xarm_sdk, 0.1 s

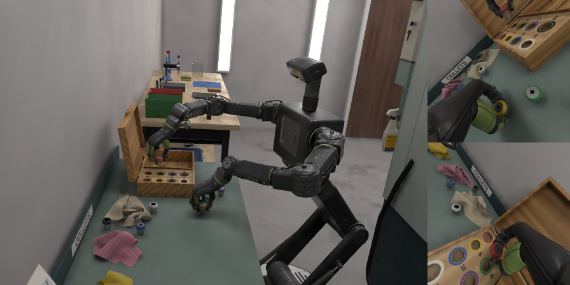R 652 -100 136, -1 0 -100, 97 26 -1, 21, tips 15 25 124, 24 63 125, 7 59 125, -10 43 56, -22 42 51. L 521 140 28, 1 0 -100, -94 34 -1, 22, tips 16 -24 124, 24 -63 125, 7 -60 125, -10 -42 56, -22 -41 51. Base. Camera 914 1401 792, -30 -89 -35, -95 29 7
right.set_servo_cartesian([652.2, -100.0, 135.8, -179.7, -0.2, 104.9])
right.set_gripper_position(187)
right.move_thumb(14.9, 24.9, 124.3)
right.move_index(24.1, 63.1, 125.4)
right.move_middle(6.5, 58.9, 125.1)
right.move_ring(-9.8, 42.6, 55.8)
right.move_little(-21.8, 41.6, 50.9)
left.set_servo_cartesian([521.4, 139.8, 27.6, -179.6, 0.2, -110.1])
left.set_gripper_position(198)
left.move_thumb(15.8, -24.0, 124.2)
left.move_index(24.0, -62.8, 125.1)
left.move_middle(6.6, -60.0, 124.9)
left.move_ring(-10.0, -42.4, 56.2)
left.move_little(-21.8, -41.3, 51.0)
base.move(0.0, 0.0, 0.0)

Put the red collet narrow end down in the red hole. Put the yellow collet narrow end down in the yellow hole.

right.set_servo_cartesian([687.6, -79.3, 135.9, -180.2, -0.1, 104.8])
right.set_gripper_position(57)
right.move_thumb(16.5, 42.3, 120.1)
right.move_index(22.5, 54.0, 122.5)
right.move_middle(6.1, 52.1, 122.0)
right.move_ring(-10.2, 42.3, 56.0)
right.move_little(-21.2, 40.8, 51.7)
left.set_servo_cartesian([521.1, 139.9, 27.8, -179.6, 0.2, -110.2])
left.set_gripper_position(67)
left.move_thumb(16.9, -35.1, 122.0)
left.move_index(22.9, -56.9, 123.2)
left.move_middle(6.2, -55.7, 123.0)
left.move_ring(-10.2, -42.7, 56.1)
left.move_little(-21.2, -40.8, 51.4)
